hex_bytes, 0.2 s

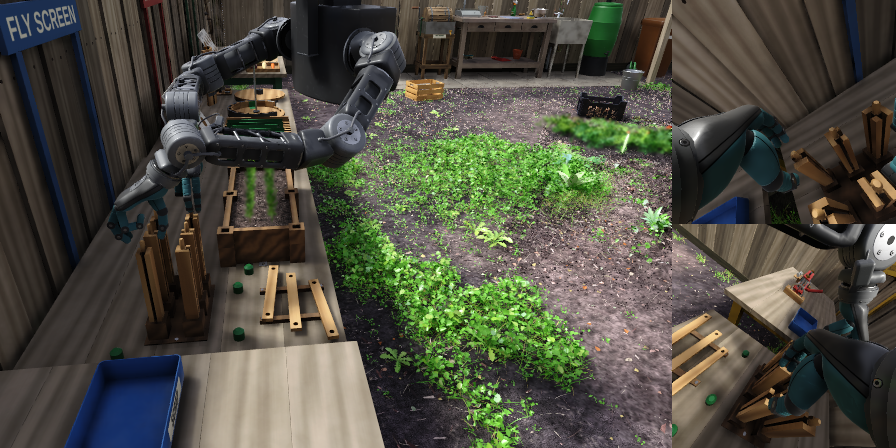R -323 485 1012, -1 100 0, 18 0 -98, 50, tips 15 14 124, 23 79 125, 6 80 125, -10 40 66. L -387 487 854, 0 100 0, 99 0 16, 50, tips 15 -14 124, 24 -79 125, 7 -79 125, -10 -40 66. Base. Camera 1481, 1 47 88, 100 -2 0

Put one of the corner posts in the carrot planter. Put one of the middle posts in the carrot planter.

7F37F381F80080080E7D380181E7FE8007DF8008007DF80080080080080C7F18178008008007D37FF7DE80080482380580081B800800800800800800800
